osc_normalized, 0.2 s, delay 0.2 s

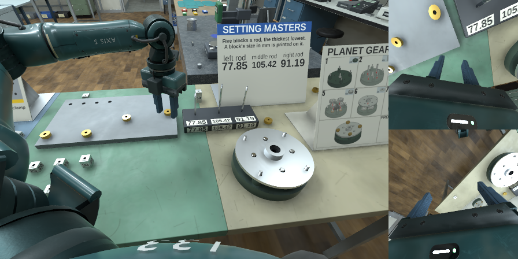R 382 -291 334, 0 0 -100, 0 100 0, 110. L 431 329 114, -4 -1 -100, 1 -100 1, 42. Base. Head 30 43. Camera 101 42 445, 63 37 -69, 51 -86 0

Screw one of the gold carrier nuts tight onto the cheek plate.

[0.000, 0.000, 0.000, 0.000, 0.000, 0.000, -1.00, -0.047, 0.320, -0.024, 0.006, -0.025, 0.134, 0.24, 0.000, 0.000, 0.000, 0.000, 0.000]
